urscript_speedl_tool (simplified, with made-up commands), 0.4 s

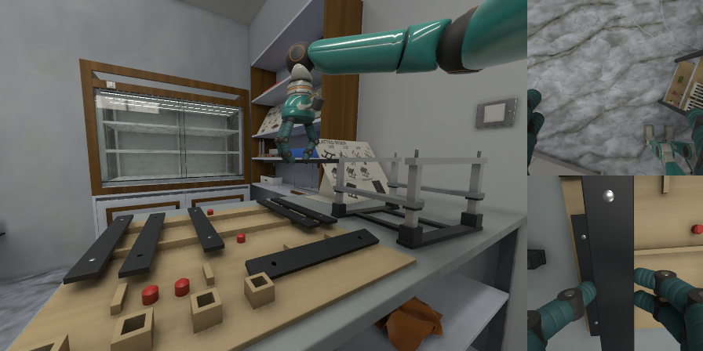R 86 2 473, -1 100 1, -90 -1 -44, 31, tips 0 -25 145, 12 23 146, -12 23 146. L -614 -169 -143, -19 97 18, 70 0 71, 126, tips 0 75 145, 12 -74 147, -12 -74 147. Base. Head -46 6. Camera 185, 0 10 100, 100 0 0

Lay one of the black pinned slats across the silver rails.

right: speedl(in_tool([0.074, -0.203, -0.100, -0.02, 0.00, 0.05]), a=5)
right: rq_move(222)
right: set_thumb([0.000, 0.000, 0.000])
right: set_index([0.000, 0.000, 0.000])
right: set_middle([0.000, 0.000, 0.000])
left: speedl(in_tool([0.000, 0.000, 0.000, 0.00, 0.00, 0.00]), a=5)
left: rq_move(0)
left: set_thumb([0.000, 0.000, 0.000])
left: set_index([0.000, 0.000, 0.000])
left: set_middle([0.000, 0.000, 0.000])
set_base([0.000, 0.000, 0.000])
set_head([0.00, 0.00])
